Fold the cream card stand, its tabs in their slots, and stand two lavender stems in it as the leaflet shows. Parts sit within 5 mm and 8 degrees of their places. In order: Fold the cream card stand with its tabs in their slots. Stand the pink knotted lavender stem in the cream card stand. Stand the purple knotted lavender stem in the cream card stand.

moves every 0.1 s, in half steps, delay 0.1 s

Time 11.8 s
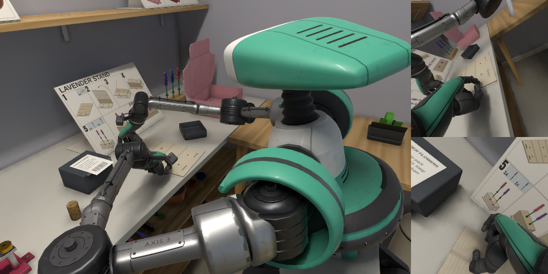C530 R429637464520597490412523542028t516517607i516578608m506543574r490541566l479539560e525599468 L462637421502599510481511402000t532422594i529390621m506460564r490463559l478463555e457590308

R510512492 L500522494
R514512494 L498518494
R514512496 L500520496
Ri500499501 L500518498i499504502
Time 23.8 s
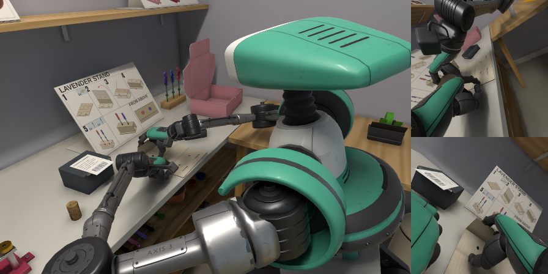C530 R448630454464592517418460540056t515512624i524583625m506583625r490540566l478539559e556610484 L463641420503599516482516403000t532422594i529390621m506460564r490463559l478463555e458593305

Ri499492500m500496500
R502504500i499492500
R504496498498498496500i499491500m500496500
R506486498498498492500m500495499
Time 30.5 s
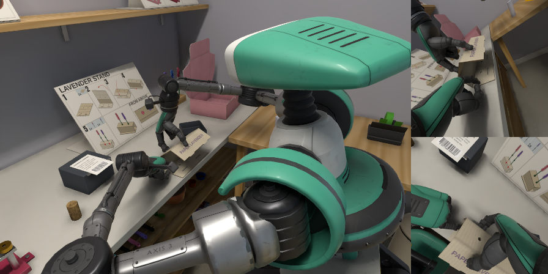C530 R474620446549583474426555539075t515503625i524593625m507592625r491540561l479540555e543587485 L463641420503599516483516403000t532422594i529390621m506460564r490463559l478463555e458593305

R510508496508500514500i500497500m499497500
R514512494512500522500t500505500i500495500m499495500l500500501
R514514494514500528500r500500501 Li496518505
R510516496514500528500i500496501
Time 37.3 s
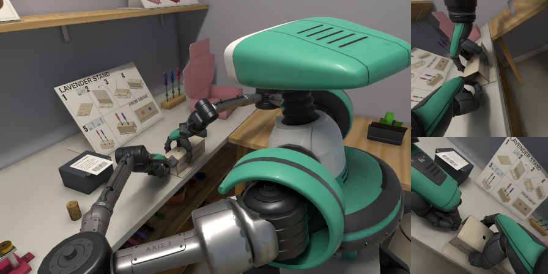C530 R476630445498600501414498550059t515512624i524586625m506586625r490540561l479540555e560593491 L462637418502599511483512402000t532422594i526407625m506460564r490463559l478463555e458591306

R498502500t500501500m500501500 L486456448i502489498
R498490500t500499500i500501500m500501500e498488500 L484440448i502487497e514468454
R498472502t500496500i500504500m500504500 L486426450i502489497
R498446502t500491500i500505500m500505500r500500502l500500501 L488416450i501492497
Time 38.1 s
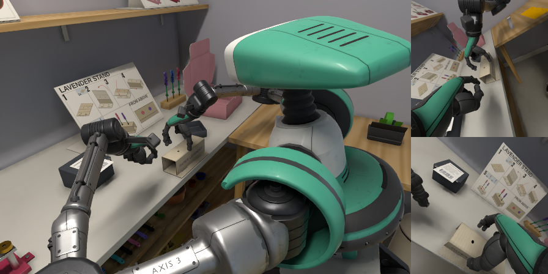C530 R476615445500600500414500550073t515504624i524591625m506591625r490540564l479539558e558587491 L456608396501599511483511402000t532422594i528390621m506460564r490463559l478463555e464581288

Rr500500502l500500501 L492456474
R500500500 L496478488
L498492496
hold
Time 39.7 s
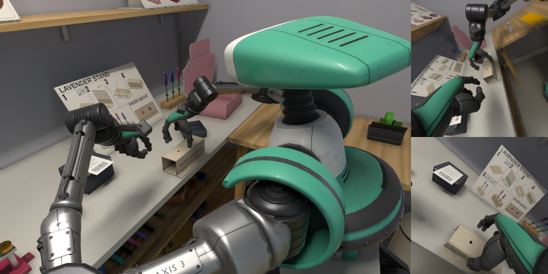C530 R476613444500600500414500550072t515504624i524591625m506590625r490540566l478539559e557586491 L455600391502599510483511402000t532433607i527391622m505463574r490463559l478463555e465578285

Lt487565511i497503502m501435541r500499504l501499503
Lt489546499i498503502m501449515l500499503
Li499501501m501473501r500500502l500499502
Lt497509497r500499501
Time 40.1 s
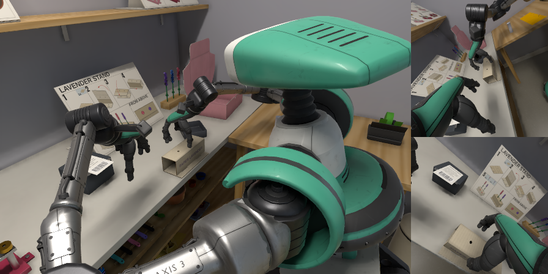C530 R476613444500600500414500550072t515504624i524591625m506590625r490540566l478539559e557586491 L455600391502599510483511402095t517507625i524394624m506399626r490462563l478461559e465578285

Lt499500500i500501500m500500499r500498502
R502494500 L502498492500496500500t499496501m500501500
R504486502 L502496482500492500500i500503501m500501500
R508474502 L504492464500486498500t500496501i500506501m500506501
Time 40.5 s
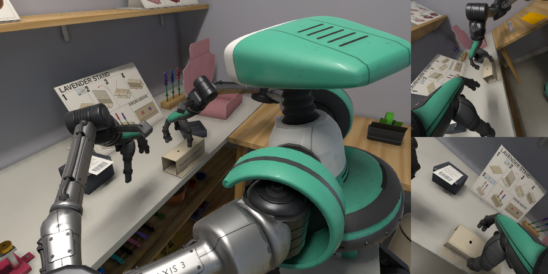C530 R476612445500600500414500550072t515504624i524591625m506590625r490540566l478539559e557586491 L455600390502599510485510402096t515508624i523396625m506396625r490460565l479461559e466578284

R512462504 L506490446500480496500t500494502i500506502m500504501
R516450506 L508486428498472496500t499500500i500501500m500501500
R520442508t500502500i500499500m500499500e510468504 L510482414498466494500t500496499i500504499m500503499
R522440508t500505500i500495500m500495500e510470504 L512480408498464494500t500493499i500508499m500509499
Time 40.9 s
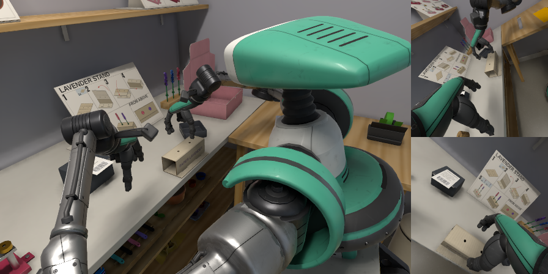C530 R479603446500600500414500550072t515504624i524591625m506590625r490540566l478539559e558583491 L456597377502599510503510401090t515505625i523401626m506399626r490460566l479461559e474577273

R526442510t500506500i500494500m500494500 L512482408498464494500t500495501i500502500m500504500
R530448514t500505500i500490500m500490500 L510482408498464494500t500501500i501500500m500501500
R536452516500498500500t500506500i500494500m500494500 L510482406498464494500t500497499i500505500m500504500e594506450
R544460518500496500500t500510500i500491500m500491500 L510482406498464494500t500493499i500511500m500511500e596508460
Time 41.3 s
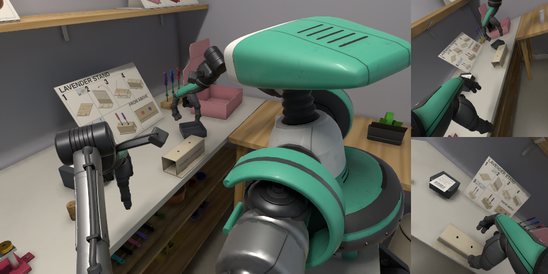C530 R486592448499600500414500550057t515510624i524582625m506582625r490540566l478539559e562578492 L458594357503599511530509405080t515500625i524406626m506405625r490460566l479461559e493576258

R550464520500494498500t500511500i500495500m500495500 L510480408498462494500t500491499i500511500m500512500e592510470
R548470520t500504500i500495500m500495500 L510482408498462492500t500490500i500509500m500511500e590510478
R542476518500496500500t500503500i500496500m500496500 L510482406498464492500t500490500i500504500m500504500r500500499l500500499e586518484
R532480514500496500500t500500499i500499500m500499500 L508482406498464494500t500501500i500501500r499500500l501500500
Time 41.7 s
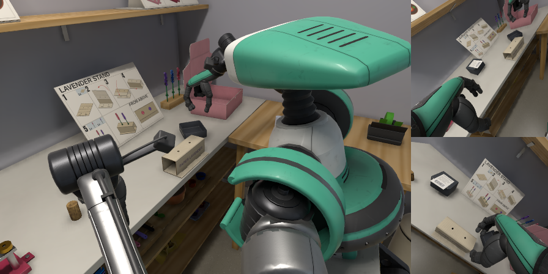C530 R495585452500600500412500548041t515519624i524576625m506575625r490540566l478539559e571575494 L460590339504599512553507416058t515490624i524418626m506418625r490460566l479461559e515579251

R522488508t501511498i499494499m500495498r500500499l501500499 L508482406496464494500t500498500i500505500m500504500
R510494504t500502500i500499500m500499500r500500501l501500500 L508482406496464494500t500497500r500500501l500500501
Rt500505500i500496500m500496500r500500499 L508482406498464494500t500491500i500505500m500505500
R500498500t499496501i500501500m500501501r500500501 L508482414498466494500t500496500i500505500m500505500
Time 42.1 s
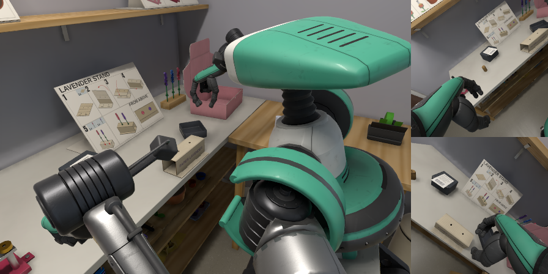C530 R500582454500600500411500546032t516524623i524571625m506571625r490540566l479539559e577575494 L462586316505599512577504436047t515485624i524424626m506423625r490460566l479461560e532582250

Ri500501500 L508484426498472494500t500496500m500505500
L506488446498480496500t500495499i500504499m500502499l500500499
L504492464498486498500t501486497i499507498m500506498r500500497l501500497e512502504
L500496480498492498500t500499500i500499500m501500500r499500500l501500500e502504500
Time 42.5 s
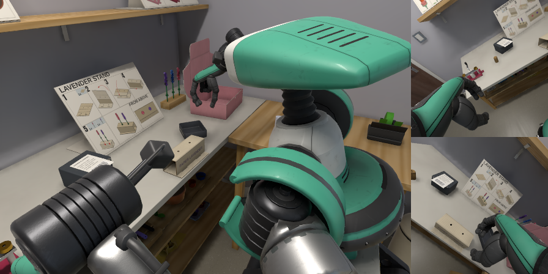C530 R500582454500600500411500546035t515522624i524572625m506571625r490540566l479539559e577575494 L463583303506599513587501451037t515480624i524428625m506428625r490460566l478461560e542583251

Li500497501r500500501
Li501497501m500498501
hold
hold
B501500498
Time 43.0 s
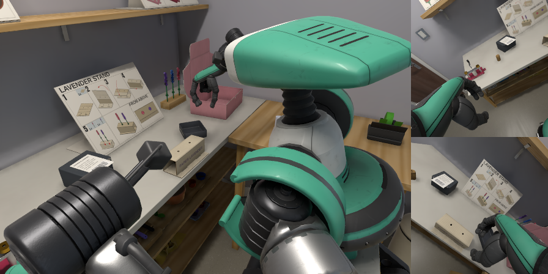C530 R500582454500600500411500546035t515521624i524572625m506572625r490540566l479539559e577574494 L463583300507599512589500454035t515478624i524428625m506428625r490460566l479461560e542583251

B502500493
B503500486
B505500478
B507501472
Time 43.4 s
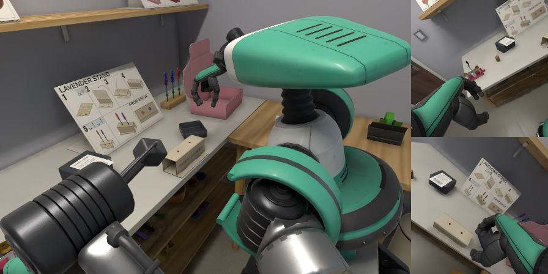C530 R501582455500600500412500548035t515521624i524572625m506572625r490540566l479539559e579574494 L461583303507599512588500452035t515478624i524428625m506428625r490460566l479461560e539583252

B508501465
L500500500 B509501459
B511500453
B513500447
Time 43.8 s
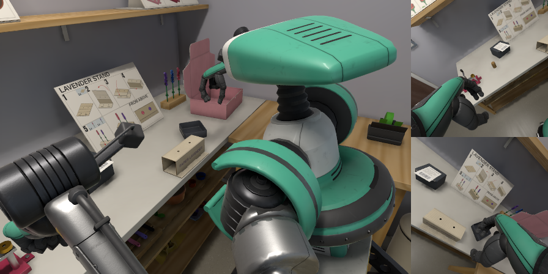C530 R508582464500600500418500557035t515521624i524572625m506572625r490540566l479539559e590574495 L453583316508599511582500443035t515478624i524428625m506428625r490460566l479461560e525583257

B514501442
B515501437
B516501432
B517501428
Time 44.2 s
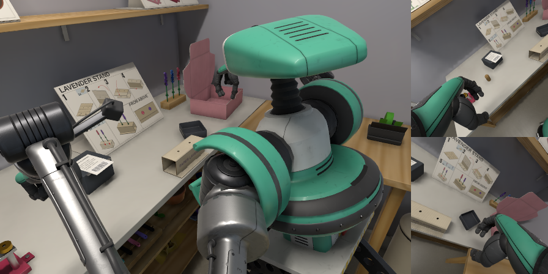C530 R522582476500600500429500570035t515521624i524572625m506572625r490540566l479539559e607574493 L442583341510599510571500430035t515478624i524428625m506428625r490460566l479461560e502583270

B518500425
B519500422
B519500420
B519501418
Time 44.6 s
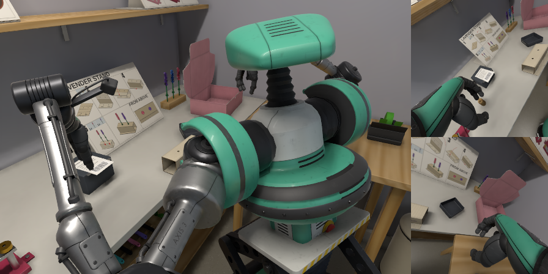C530 R542582489500600500446500584035t515521624i524572625m506572625r490540566l479539559e629574485 L434583375512599507554500416035t515478624i524428625m506428625r490460566l479461560e477583292

B520501417
B520500416
B520500416
B520501416
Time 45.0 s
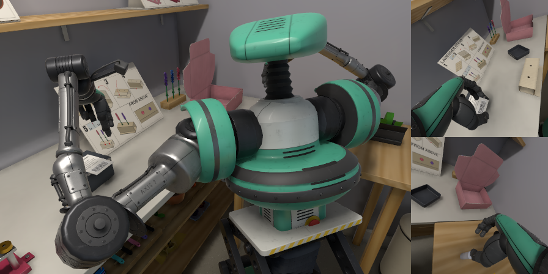C530 R567582497500600500469500595035t515521624i524572625m506572625r490540566l479539559e651574472 L434583414513599504531500405035t515478624i524428625m506428625r490460566l479461560e455583323

B519501417
B519500419
B519500421
B518500424
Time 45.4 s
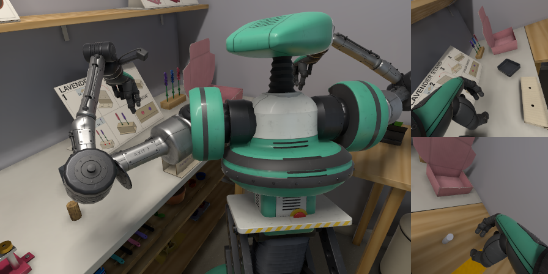C530 R594582498500600500494500600035t515521624i524572625m506572625r490540566l479539559e669574453 L444583451514599501506500400035t515478624i524428625m506428625r490460566l479461560e442583358

B517501427
B516501431
B515501435
B514500440
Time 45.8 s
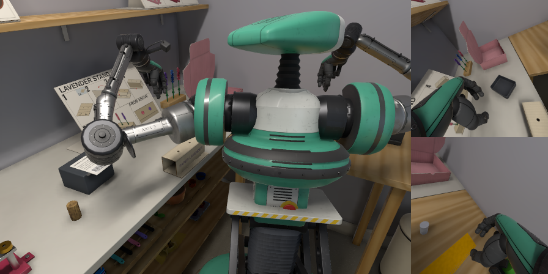C530 R615582495500600500514500599035t515521624i524572625m506572625r490540566l479539559e680574433 L458583478514599498486500401035t515478624i524428625m506428625r490460566l479461560e438583391

B513501446
B512501451
B511501457
B509500463
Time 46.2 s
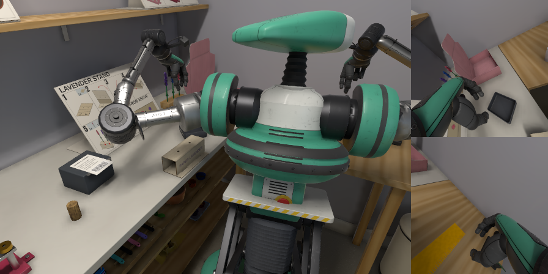C530 R632582488500600500531500595035t515521624i524572625m506572625r490540566l479539559e685574417 L475583499513599495469500405035t515478624i524428625m506428625r490460566l479461560e439583416

B507500469
B505500476
B504501483
B503501490
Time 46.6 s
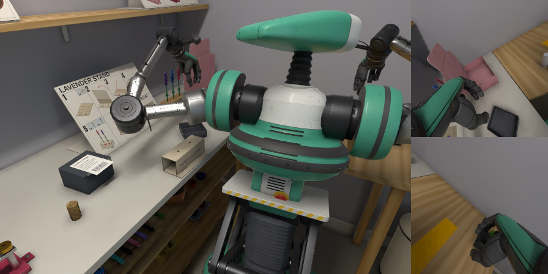C530 R643582482500600500542500591035t515521624i524572625m506572625r490540566l479539559e687574407 L488583511512599494459500409035t515478624i524428625m506428625r490460566l479461560e442583430

hold
hold
hold
hold
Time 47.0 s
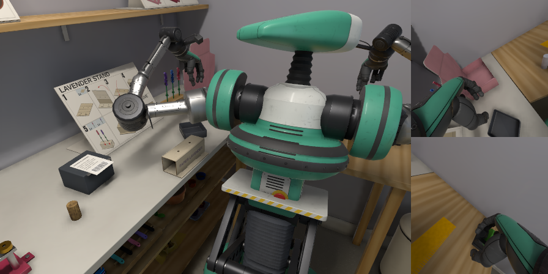C530 R644582482500600500543500590035t515521624i524572625m506572625r490540566l479539559e687574406 L490583513512599494457500410035t515478624i524428625m506428625r490460566l479461560e443583433

hold
L494500504500496500500
L484500508500492498500
L474500514500488498500
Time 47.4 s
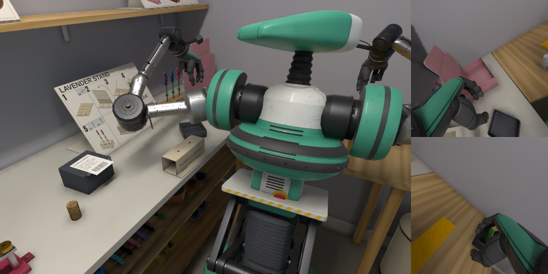C530 R644582482500600500543500590035t515521624i524572625m506572625r490540566l479539559e687574406 L490583513512599494458500409035t515478624i524428625m506428625r490460566l479461560e443583432

L462500520500482498500
L450500528498476496500
L440498534498472494500
L434498540500468494500
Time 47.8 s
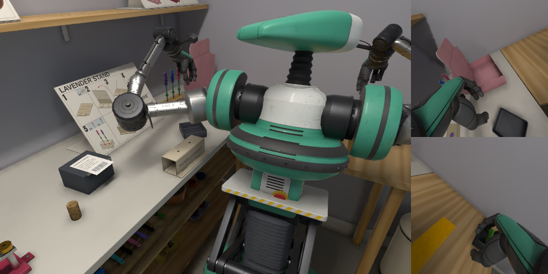C530 R644582482500600500543500590035t515521624i524572625m506572625r490540566l479539559e687574406 L483583517515599495468500405035t515478624i524428625m506428625r490460566l479461560e443582431

L434500544500466494500e498490506
L438500550500468496500e496488518
L444502560500470496500e494484528
L452502570500470496500e492480540
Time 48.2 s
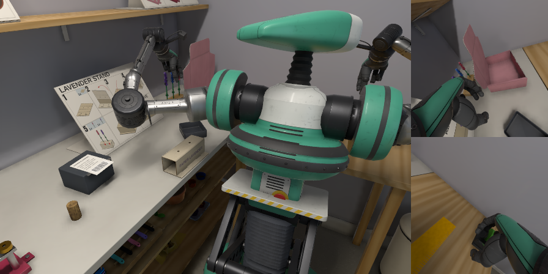C530 R644582481500600500543500590035t515521624i524572625m506572625r490540566l479539559e687574406 L468583528521598499494500400035t515478624i524428625m506428625r490460566l479461560e443579433

L458500578500472498500
L470500588502478498500
L480502596502482498500
L490502600502484500500
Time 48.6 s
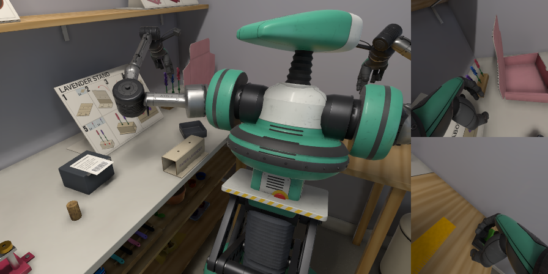C530 R644582481500600500543500590035t515521624i524572625m506572625r490540566l479539559e687574406 L459583545525597503513499401035t515478624i524428625m506428625r490460566l479461560e441574444

L498500600502488500500
L508500600502492500500
L512500602
L512500602
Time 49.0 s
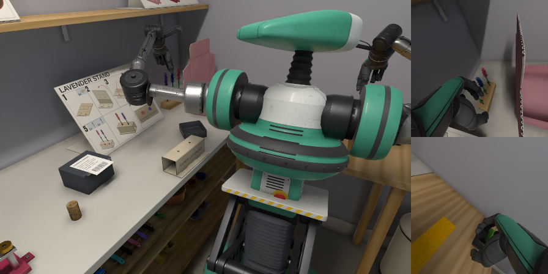C530 R644582482500600500543500590035t515521624i524572625m506572625r490540566l479539559e687574406 L458583566525597505522499403035t515478624i524428625m506428625r490460566l479461560e443572464

L508500602
L504500598502498502500
L498498590
L494498576
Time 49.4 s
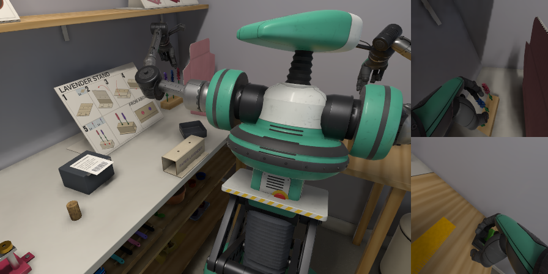C530 R644582482500600500543500590035t515521624i524572625m506572625r490540566l479539559e687574406 L459584588525597505523499403035t515478624i524428625m506428625r490460566l479461560e451575486

L494498560
L494498542
L496498528
hold
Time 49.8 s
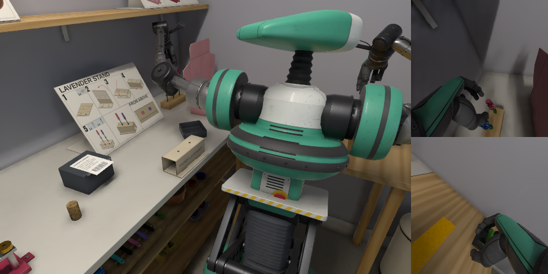C530 R644582482500600500543500590035t515521624i524572625m506572625r490540566l479539559e687574406 L458584601525597505523499403035t515478624i524428625m506428625r490460566l479461560e463576501

hold
L500498500
hold
hold
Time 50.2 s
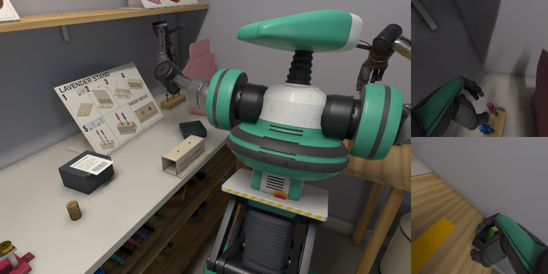C530 R644582482500600500543500590035t515521624i524572625m506572625r490540566l479539559e687574406 L458584603525597506523500403035t515478624i524428625m506428625r490460566l479461560e464575503

L502506502
L504514504t500498500i500501500m500501500
L506526506t500495500i499502500r500500499l500500499
L508536506t500497500i500502500m500501500r499500500l499500500
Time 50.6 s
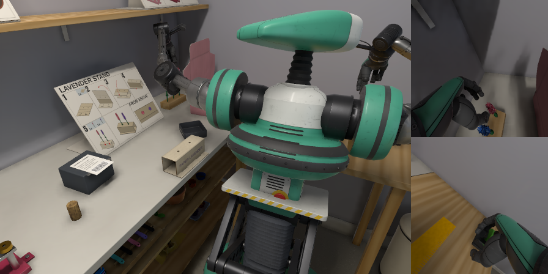C530 R644582482500600500543500590035t515521624i524572625m506572625r490540566l479539559e687574406 L458586604525597506523500403034t515477624i524429625m506429625r490460566l479461560e464576502

L508544506t500498500l500500499
L510546504t500496499i500503499m500502499r500500498l500500498
L508538500t500499500i500501500m500500501r501500500l501500500
L504524500t500501500m500501500
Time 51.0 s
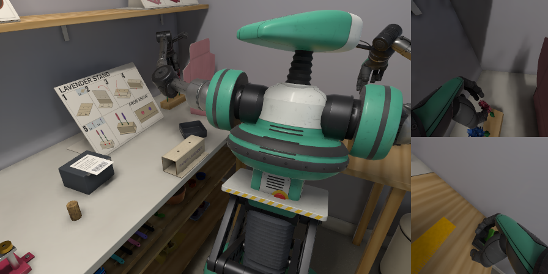C530 R644582482500600500543500590035t515521624i524572625m506572625r490540566l479539559e687574406 L460596605525597506523500403027t515473624i524432625m506430624r490460565l478461558e462579500

L502512500m500501501r500500501
hold
hold
Lt500498500i500503500m500503500
Lt500496500i500505500m500506500
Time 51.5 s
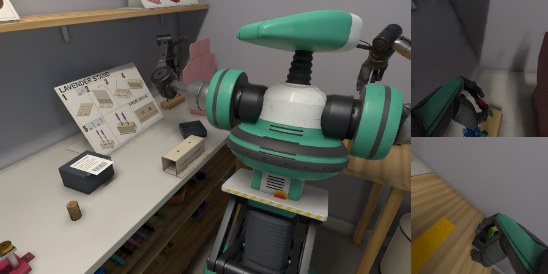C530 R644582482500600500543500590035t515521624i524572625m506572625r490540566l479539559e687574406 L461598605525597506523500403029t515475624i524431625m506431626r490460566l479461559e461580499

Li500505500
Lt500496500i500505500m500506500
Lt500497500i500505500m500506500
Lt500497500i500505500m500506500
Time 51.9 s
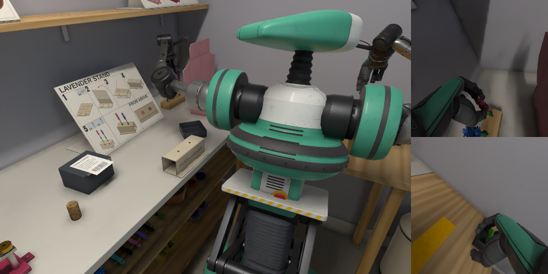C530 R644582482500600500543500590035t515521624i524572625m506572625r490540566l479539559e687574406 L461598605525597506523500403017t515470624i524438626m506438626r490460566l479461559e461580499

Lt500497501i500506500m500506500
Lt500496501i500506500m500506500
Lt499500500m500506500
Lt500495498i499502499m500501499
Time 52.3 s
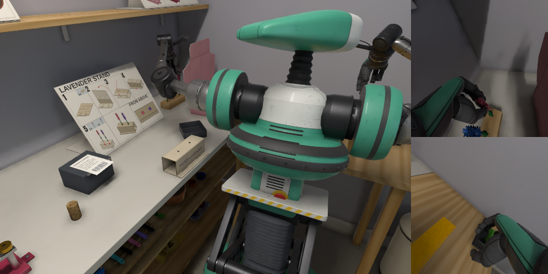C530 R644582482500600500543500590035t515521624i524572625m506572625r490540566l479539559e687574406 L461598605525597506523500403009t515468625i524443626m506445626r490460566l479461559e461580499

Lt500493497i499502498m500500498r500500498l500500498
Lt501493498r500500497
Lm500501499r500500497l500500497
Lr500500497
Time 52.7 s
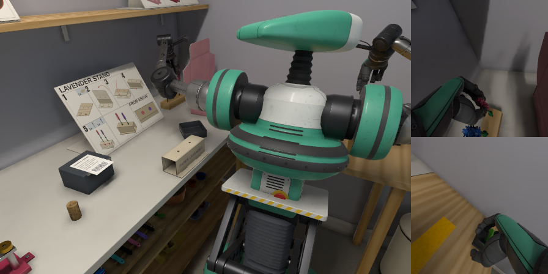C530 R644582482500600500543500590035t515521624i524572625m506572625r490540566l479539559e687574406 L461598605525597506523500403008t515467624i524443625m506445625r490460564l479461557e461580499

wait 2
Lt501496499r500499499l500499499
L500492500
L500482500
L500466500e508486508
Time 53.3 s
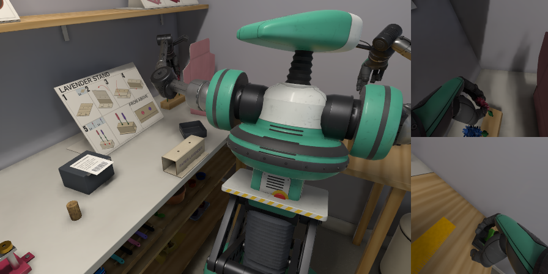C530 R644582482500600500543500590035t515521624i524572625m506572625r490540566l479539559e687574406 L461597605525597506523500403008t515467624i524443625m506445625r490459561l478460555e461580499

L500452500
L502448500
L502458500
L500474500
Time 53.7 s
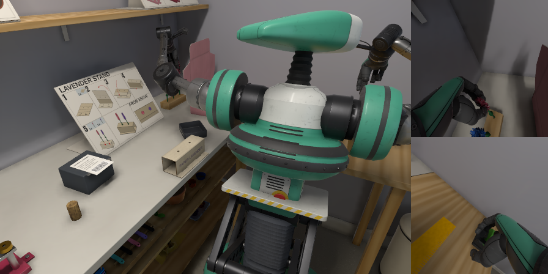C530 R644582482500600500543500590035t515521624i524572625m506572625r490540566l479539559e687574406 L461589605525597506523500403008t515467624i524443625m506445625r490459561l478460555e464576502

L498488500
hold
hold
hold
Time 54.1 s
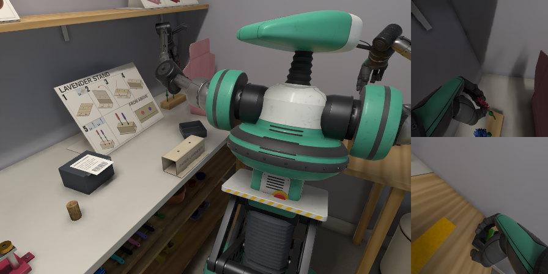C530 R644582482500600500543500590035t515521624i524572625m506572625r490540566l479539559e687574406 L461585605525597506523500403008t515467624i524443625m506445625r490459561l478460555e465575503

L506500494
L510498486
L518498476
L524496466
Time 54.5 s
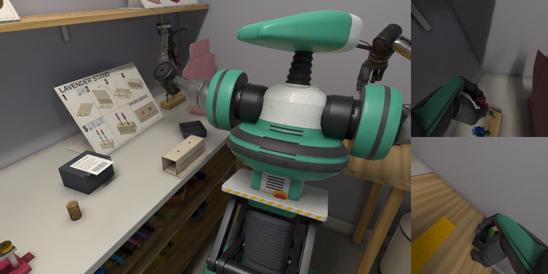C530 R644582482500600500543500590035t515521624i524572625m506572625r490540566l479539559e687574406 L462585603525597506524500403008t515467624i524443625m506445625r490459561l478460555e464576502

L524496452
L518494440
L506494430
L494494422
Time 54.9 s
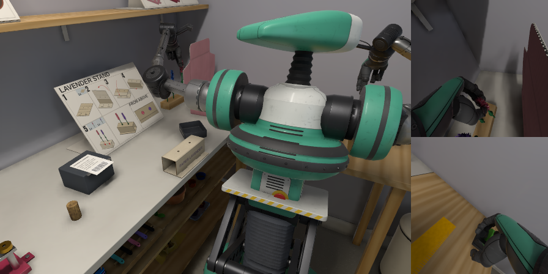C530 R644582482500600500543500590035t515521624i524572625m506572625r490540566l479539559e687574406 L467584592524597506524501403008t515467624i524443625m506445625r490459561l478460555e455577492

L482494412500502498500
L474494406498504498500
L470492402498506498500e470488404
L472492402498508498500
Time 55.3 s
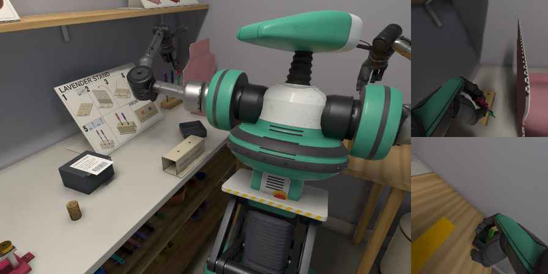C530 R644582482500600500543500590035t515521624i524572625m506572625r490540566l479539559e687574406 L463583573524597506522500403008t515467624i524443625m506445625r490459561l478460555e445572473

L476490400498510498500
L484490400498512498500
L496488400500514498500
L510488400500516500500
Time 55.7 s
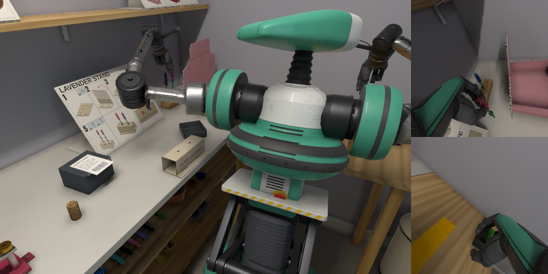C530 R644582482500600500543500590035t515521624i524572625m506572625r490540566l479539559e687574406 L458582552525597504515500401008t515467624i524443625m506445625r490459561l478460555e441572452

L524486404498520500500
L536484410498522498500e506526446
L550480420498524498500
L562480430498526500500
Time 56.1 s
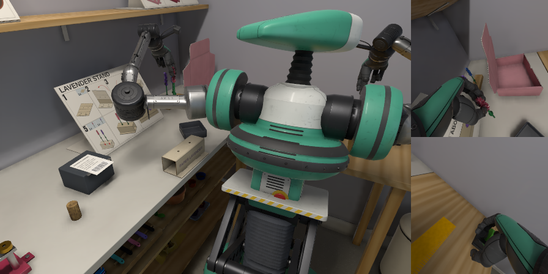C530 R644582481500600500543500590035t515521624i524572625m506572625r490540566l479539559e687574406 L465579532526597501501500400008t515467624i524443625m506445625r490459561l478460555e442575436

L576478442498528500500
L586476452500530498500
L592478458500530498500
L594480464498528498500
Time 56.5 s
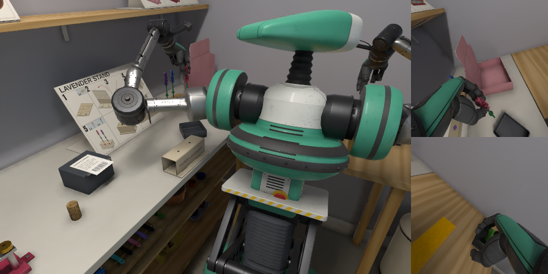C530 R644582481500600500543500590035t515521624i524572625m506572625r490540566l479539559e687574406 L481575519525597495481500402008t515467624i524443625m506445625r490459561l478460555e443578433

L596480472498526498500
L600482478500526498500e492494552
L604486486500524498500e492492564
L604488492500520498500e496486576
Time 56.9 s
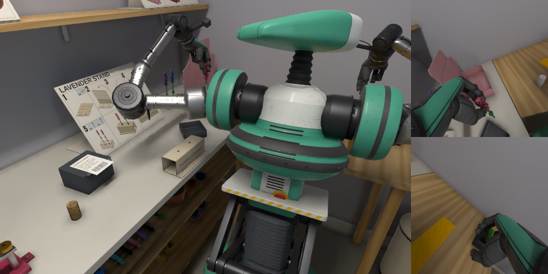C530 R644582481500600500543500590035t515521624i524572625m506572625r490540566l479539559e687574406 L502571513523597490462500407008t515467624i524443625m506445625r490459561l478460555e442577440

L604490494500520498500
L604490494500520498500
L604492494500520498500
L604490494500520498500
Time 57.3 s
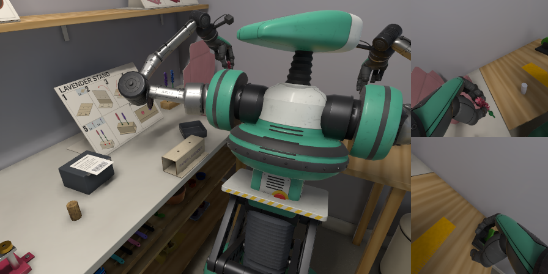C530 R644582481500600500543500590035t515521624i524572625m506572625r490540566l479539559e687574406 L525569511522597487449500414008t515467624i524443625m506445625r490459561l478460555e442573459

L606490496500520500500
L606492496500520500500
L606492494500520498500e590516636
L602490492500518498500e594502608
